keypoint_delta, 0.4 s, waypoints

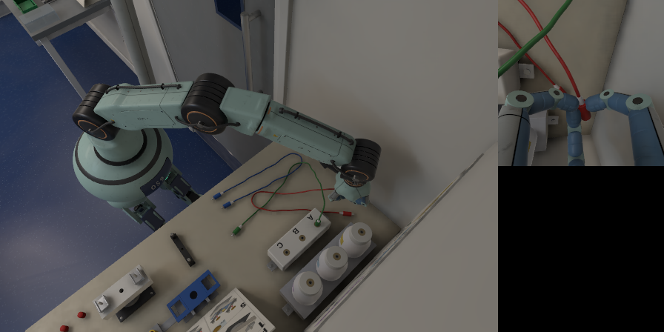R 242 851 397, 13 98 14, 93 -17 32, 7, tips 0 -12 129, 9 9 132, -9 -5 130. Base. Camera 922, -5 86 51, 100 5 0

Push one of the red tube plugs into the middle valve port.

R471441482524497509512499483t500507495i488481486m517505490 B499500500
